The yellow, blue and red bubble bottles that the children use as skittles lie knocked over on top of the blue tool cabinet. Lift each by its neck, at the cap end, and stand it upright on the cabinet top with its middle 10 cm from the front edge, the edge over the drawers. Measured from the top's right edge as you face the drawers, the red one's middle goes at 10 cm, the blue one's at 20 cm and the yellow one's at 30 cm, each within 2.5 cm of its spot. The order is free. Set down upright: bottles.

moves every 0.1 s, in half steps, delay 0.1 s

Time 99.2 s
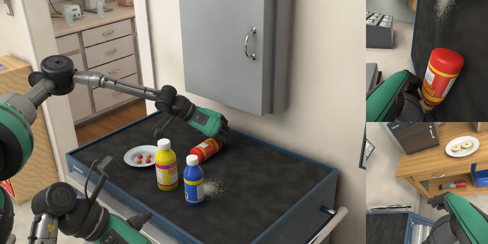C527 R483634392546558567555541427096t515488623i521606624m504606625r487607622l472604602e427643310 L519658526546574549427500568025t515481624i515425626m507457574r490459565l479461559e400601534

Lt500499500i500502500r500501501
L498498499t500497499i500504499
Lt500499500i500502500
L498498499t500496500i500506500
hold
Lt500496500i500506500
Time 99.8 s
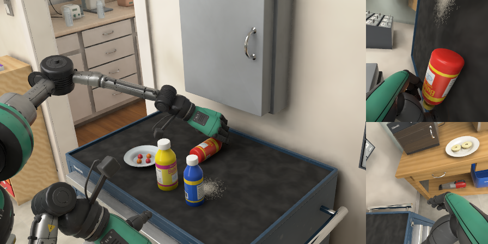C527 R483634392546558567555541427096t515488623i521606624m504606625r487607622l472604602e427643310 L519658526546574549427500568022t515479624i515428625m507457574r490460566l479461559e400601534

Lt500496500i500506500
Li500506500
Lt499500500i500502499
Lt500493498i501508497m500500499r500500499l500500499
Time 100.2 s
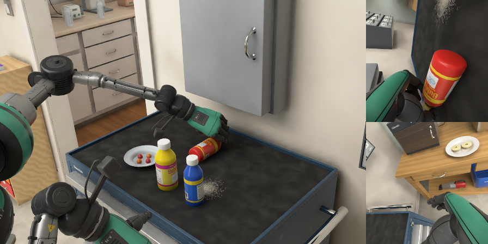C527 R483634392546558567555541427096t515488623i521606624m504606625r487607622l472604602e427643310 L519658526546574549427500568014t516475624i515435626m507457574r490460566l479461559e400601534

Lt501486496i502514495m500500497r500500497l500500497
Lt501482495i502517495l501500497
Lm500500497r500500497
Li503516495m500500497r500500497l501499498
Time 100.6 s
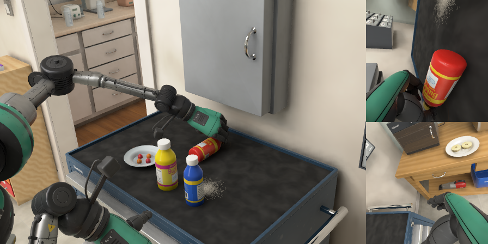C527 R483634392546558567555541427096t515488623i521606624m504606625r487607622l472604602e427643310 L519658526546574549427500568013t515474624i515436625m507457572r490460563l479461557e400601534

Lm500500497l500500498
Lm500500497r500500497l500500498
Lm500500497l500500498
Lm500500497r500499497l500499498
L496488498
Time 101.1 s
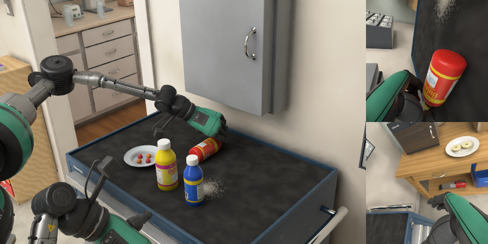C527 R483634392546558567555541427096t515488623i521606624m504606625r487607622l472604602e427643310 L519658526546574549427500568013t515474624i516436625m507456567r491460559l479461554e400601534

L493474495501500498500m500500497l500499498
L490458489504500495500t502484496r499499499
L484446482508500492500
L476438474510500491500m500499499r499499499l500499499
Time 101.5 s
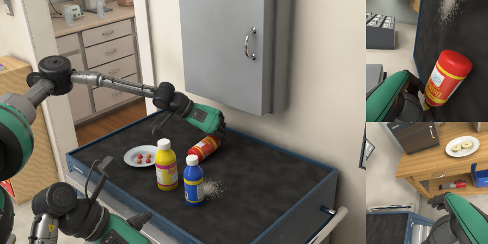C527 R483634392546558567555541427096t515488623i521606624m504606625r487607622l472604602e427643310 L518654525547573550427500568013t515474624i516436625m507456564r490459557l479459552e397602535

L469438467511498490500
L465442461511498490500
L460448457511500490500
L456452455510500491500
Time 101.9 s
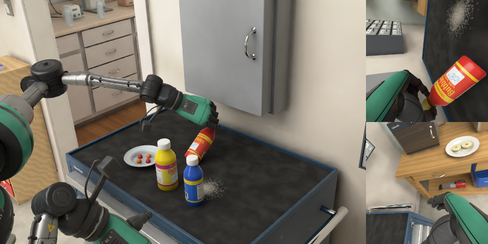C527 R483634392546558567555541427096t515488623i521606624m504606625r487607622l472604602e427643310 L512641519551566555427500568013t516474624i516437625m507455563r490458556l478458551e391605537

L453458452510500491500
L454466450508500491500
L455474452508500491500
L461482459508500492500
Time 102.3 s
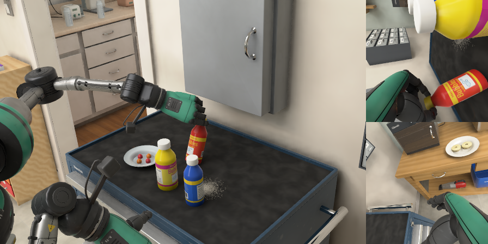C527 R483634392546558567555541427096t515488623i521606624m504606625r487607622l472604602e427643310 L503633509556558559427501568013t516474624i516437625m507455563r490458556l478458551e386611538

L469488467506500496500
L481492479505500498500
L491496490
hold
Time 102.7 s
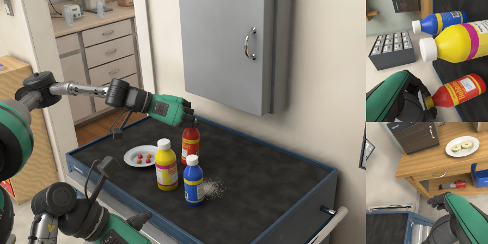C527 R483634392546558567555541427096t515488623i521606624m504606625r487607622l472604602e427643310 L497630503558553562427501568013t517474624i516437625m507455563r490458556l478458551e384614538

hold
hold
hold
L507480494500502500500
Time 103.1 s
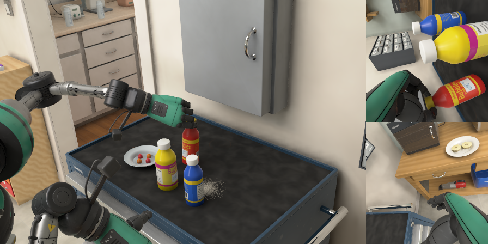C527 R483634392546558567555541427096t515488623i521606624m504606625r487607622l472604602e427643310 L496630502558553562427500568013t517474624i516437625m507455563r490458556l478458551e384614538

L516462489500506500500
L529452473503512499500
L542456459503516497500
L552462440504518495500e548426479
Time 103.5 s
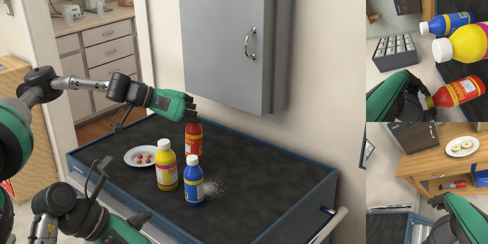C527 R483634392546558567555541427096t515488623i521606624m504606625r487607622l472604602e427643310 L500624500561552560430500571013t516474624i516437625m507455563r490458556l478458551e387608538

L557470424502520496500e557422468
L556478411502520496500e562426462
L552482405502520494500
L541490400504520495500
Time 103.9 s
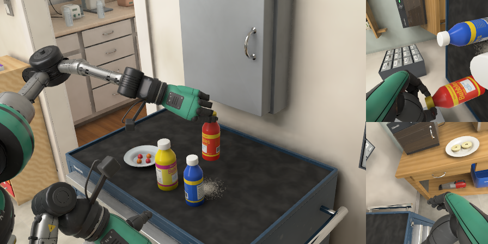C527 R483634392546558567555541427096t515488623i521606624m504606625r487607622l472604602e428643311 L511618485569550553439500580013t517474624i516437625m507455563r490458556l478458551e398592532

L533496399504520495500
L524502395502520494500
L513506394501522494500
L497516396502524494500e541496470
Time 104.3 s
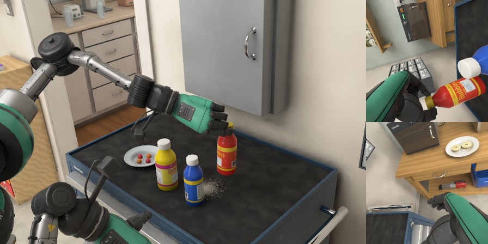C527 R483634392546558567555541427096t515488623i521606624m504606625r487607622l472604602e428643311 L519617464577546544451499587013t517474624i516437625m507455563r490458556l478458551e410581522

L482524405502526494500
L471538426502524494500
L467546451501520494500
L474550476
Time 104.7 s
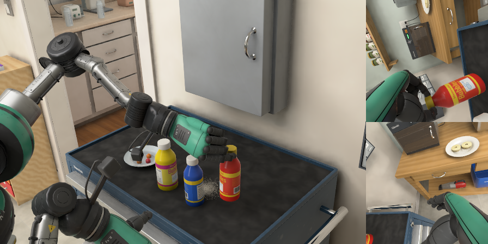C527 R483634391546558567555541427096t515488623i521606624m504606625r487607622l472604602e428643311 L517622444585542531466499594013t517474624i516437625m507455563r490458556l478458551e417582517

L486544492500504500500
L494526499
hold
Lt499483496r500499499
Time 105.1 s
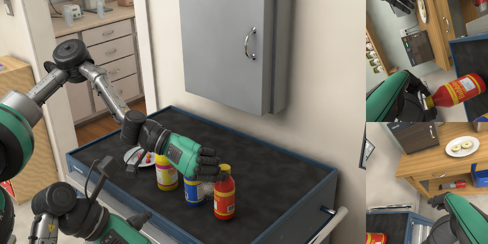C527 R483634392546558567555541427096t515488623i521606624m504606625r487607622l472604602e428643311 L514630441587542527470499595013t517474624i516437625m507455563r490458556l478458551e419586518

L500498500
L500500500
L500510500502500496500
L497516501
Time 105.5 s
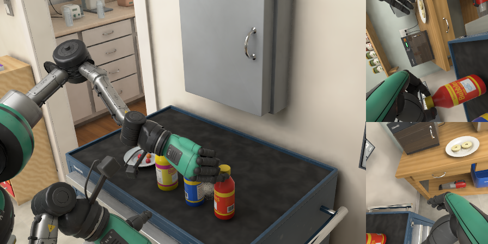C527 R483634392546558567555541427096t515488623i521606624m504606625r487607622l472604602e428643311 L514631441587542527470499596013t516474624i516437625m507455563r490457556l478458551e419587519

L497514501502500496500
hold
hold
hold
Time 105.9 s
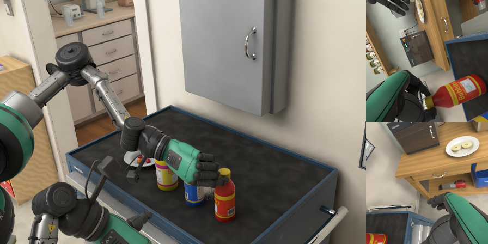C527 R483634392546558567555541427096t515488623i521606624m504606625r487607622l472604602e428643311 L513633441588539528470499596013t516474624i516437625m507455563r490457556l478458551e420589519

hold
hold
L500502500
L500506500
